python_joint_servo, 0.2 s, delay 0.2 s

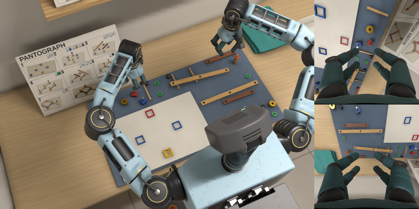R joints 126 45 -109 90 -65 97 132, 491 -227 1122, 0 0 -100, 0 100 0, 32, tips 19 -24 131, 19 24 131, -19 24 131, -19 -24 131. L joints 102 24 -105 70 -76 85 61, 568 130 984, 0 0 -100, 96 29 0, 32, tips 19 24 131, 19 -24 131, -19 -24 131, -19 25 131. Torso joints 689. Base. Camera -139 309 2242, 41 -16 -90, -39 -92 -1
right.servo_j([2.199, 0.781, -1.909, 1.569, -1.138, 1.693, 2.310])
right.gripper.move(0.032)
right.move_thumb(0.019, -0.024, 0.131)
right.move_index(0.019, 0.024, 0.131)
right.move_middle(-0.019, 0.024, 0.131)
right.move_ring(-0.019, -0.024, 0.131)
left.servo_j([1.785, 0.413, -1.828, 1.217, -1.329, 1.483, 1.064])
left.gripper.move(0.032)
left.move_thumb(0.019, 0.024, 0.131)
left.move_index(0.019, -0.024, 0.131)
left.move_middle(-0.019, -0.024, 0.131)
left.move_ring(-0.019, 0.025, 0.131)
torso.move(0.689)
base.move(0.000, 0.000, 0.000)

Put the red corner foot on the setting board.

left.servo_j([1.749, 0.350, -1.852, 1.108, -1.329, 1.449, 1.388])
left.move_index(0.019, -0.025, 0.131)
left.move_middle(-0.019, -0.025, 0.131)
